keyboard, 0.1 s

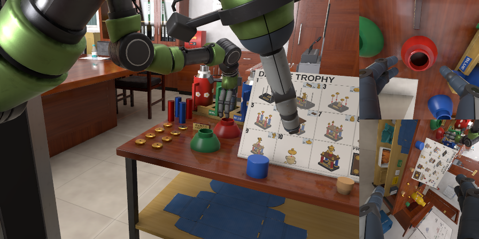R 113 48 349, 41 60 69, -14 -70 70, 126, tips 0 -75 146, 12 74 147, -12 74 147. L 190 310 1044, 0 100 0, 43 0 90, 76, tips 0 47 145, 12 -47 147, -12 -46 147. Base. Camera 405, 0 32 95, 100 -1 0

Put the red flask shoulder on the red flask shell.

L> a1 f9 x9
